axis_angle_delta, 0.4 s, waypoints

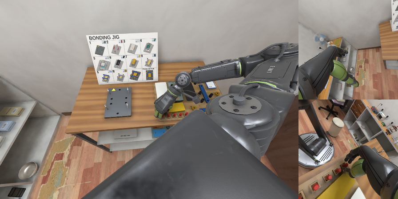R 242 -258 42, -1 0 -100, -1 100 0, 19, tips 15 30 125, 24 64 125, 6 64 125, -10 40 67, -21 39 60. L 401 369 479, 0 0 -100, -100 0 0, 96, tips 15 12 123, 21 -106 124, 4 -106 125, -13 -107 122, -28 -104 102. Base. Head -37 56. Camera 78 -42 582, 45 -33 -83, -60 -80 0

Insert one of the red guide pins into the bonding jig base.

right position: 0.0 0.0 0.0; gripper: 0.6; thumb: 0.0 0.7 0.0; index: 0.0 -0.7 0.0; middle: 0.0 -0.7 0.0; ring: 0.0 0.0 0.0; little: 0.0 0.0 0.0
left position: 0.0 0.0 0.0
base: 0.0 0.0 0.0
